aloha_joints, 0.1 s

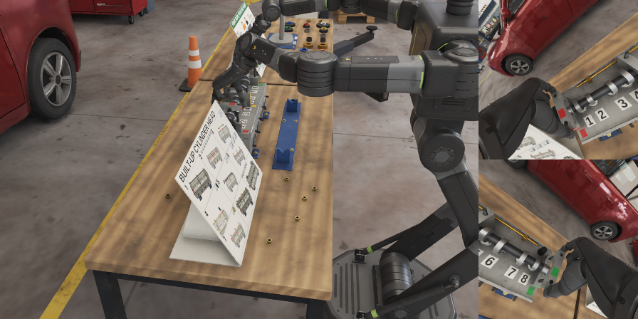R joints 92 50 -102 62 89 -49 14, 628 -408 212, -8 0 -100, 100 0 -8, 60, tips 15 -3 125, 15 99 125, 6 45 62, -10 43 56, -22 41 51. L joints 87 5 -93 59 61 -68 62, 623 -20 212, -8 0 -100, -100 -1 8, 62, tips 16 5 125, 15 -97 126, 7 -45 63, -10 -43 56, -22 -42 51. Torso joints 374. Base. Camera 329 1268 860, 17 -82 -55, -98 -19 -1
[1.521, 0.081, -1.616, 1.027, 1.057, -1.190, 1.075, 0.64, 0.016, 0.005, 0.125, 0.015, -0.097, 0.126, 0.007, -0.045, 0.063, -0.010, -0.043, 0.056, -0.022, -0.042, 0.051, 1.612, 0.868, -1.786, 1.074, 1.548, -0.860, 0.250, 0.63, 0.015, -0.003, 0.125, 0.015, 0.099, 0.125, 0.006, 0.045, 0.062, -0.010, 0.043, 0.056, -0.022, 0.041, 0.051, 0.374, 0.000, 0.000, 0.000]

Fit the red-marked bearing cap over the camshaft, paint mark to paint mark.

[1.521, 0.087, -1.615, 1.032, 1.057, -1.190, 1.074, 0.49, 0.015, -0.021, 0.127, 0.016, -0.075, 0.129, 0.007, -0.045, 0.063, -0.010, -0.043, 0.056, -0.021, -0.041, 0.052, 1.613, 0.868, -1.786, 1.075, 1.547, -0.861, 0.251, 0.47, 0.016, 0.025, 0.126, 0.015, 0.075, 0.128, 0.006, 0.045, 0.062, -0.010, 0.043, 0.055, -0.021, 0.041, 0.052, 0.374, 0.000, 0.000, 0.000]
